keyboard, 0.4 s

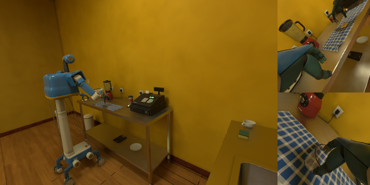R -560 595 2066, 0 100 0, 54 0 84, 69, tips 15 4 125, 21 90 127, 4 86 126. L -959 578 2192, 15 99 7, -90 17 -40, 40, tips 15 -19 125, 21 -74 125, 4 -74 126. Base. Camera 656, -1 22 98, 100 6 0

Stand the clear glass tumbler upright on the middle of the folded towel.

R> a1 f1 x4 thumb -1 -21 0 index 1 14 -1 middle 0 10 1
